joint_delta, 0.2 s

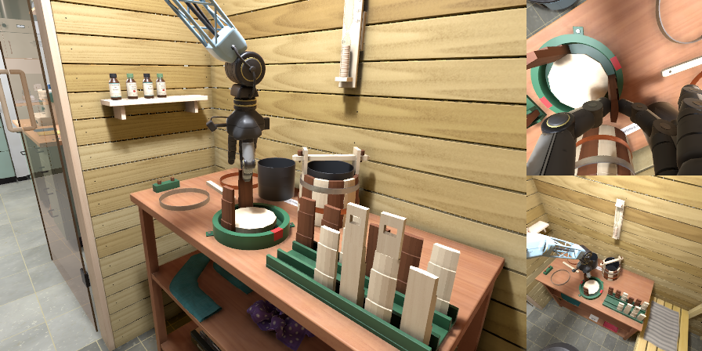R joints 30 43 -14 95 20 42 -76, 627 -453 927, 9 2 -100, 94 34 9, 5, tips 0 -16 175, 30 104 173, 0 13 177, -30 102 173. Torso joints 526. Camera -203 -622 1191, 94 14 -31, 14 -99 0

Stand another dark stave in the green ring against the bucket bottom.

R501505502500501495499495t500512495i500504498m500481491r500500500
